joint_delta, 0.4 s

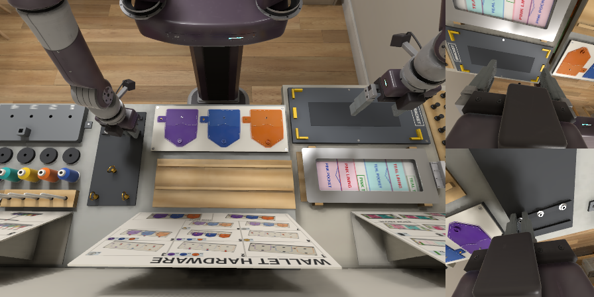R joints 10 26 34 106 0 15 0, 383 -242 28, -1 0 -100, -17 -98 0, 12. L joints 35 19 18 99 0 45 -35, 378 411 177, 0 0 -100, 0 -100 0, 94. Torso joints 749. Base. Camera 654 41 682, -32 -1 -95, -1 100 0

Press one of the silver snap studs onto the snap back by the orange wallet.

R499502500498499501503488 B500500500
